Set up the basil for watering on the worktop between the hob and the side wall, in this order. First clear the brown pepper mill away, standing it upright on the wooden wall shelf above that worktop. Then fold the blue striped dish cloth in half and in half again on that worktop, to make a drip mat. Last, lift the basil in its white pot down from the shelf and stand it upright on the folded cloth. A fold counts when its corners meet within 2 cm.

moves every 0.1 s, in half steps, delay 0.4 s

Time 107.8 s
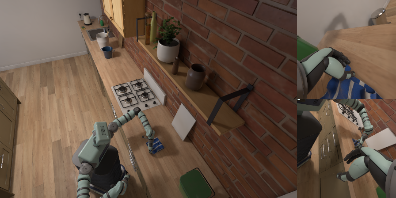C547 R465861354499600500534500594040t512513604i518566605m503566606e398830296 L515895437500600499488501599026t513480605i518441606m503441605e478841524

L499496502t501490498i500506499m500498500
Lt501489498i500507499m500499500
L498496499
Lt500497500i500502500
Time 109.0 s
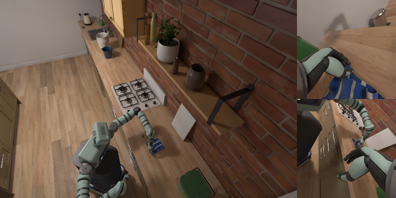C547 R465861354499600500533500594040t512513604i518566605m503566606e398830296 L515891438500600499488501599016t513471604i517447604m503438605e478839524

L505482504500472500500
L507494505500466500500
L508498503500464500500
L508498503501464498500t500501500
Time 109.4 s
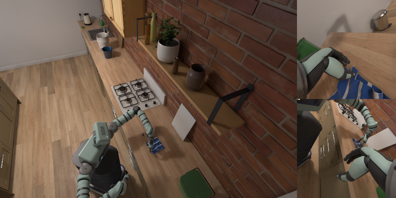C547 R465861354499600500534500594040t512513604i518566605m503566606e398830296 L516883438500600499485501599029t513481605i517440605m503438605e477837524

L509496505501462498500t500501500
L507496505500462500500
L507498505500462500500
L507498505500462500500
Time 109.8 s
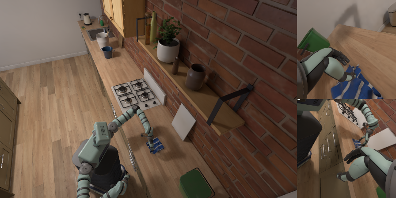C547 R465861354499600500534500594040t512513604i518566605m503566606e398830296 L517881438500600499462501592035t513484604i517437605m503437605e475834525

L507498505500464500500t500501500i500499500m500499500
L507496505500464500500
L507496505500462500500
L508498503501462498500e510490482
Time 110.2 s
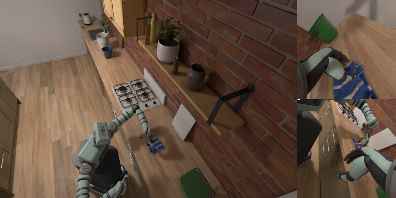C547 R465861354499600500533500594040t512513604i518566605m503566606e398830296 L520881439500600499437501578036t513485604i517436605m503436605e475832525

L508498503501462498500
L509496503500462500500
L509494505500464500500t500501500
L506498506500464500500
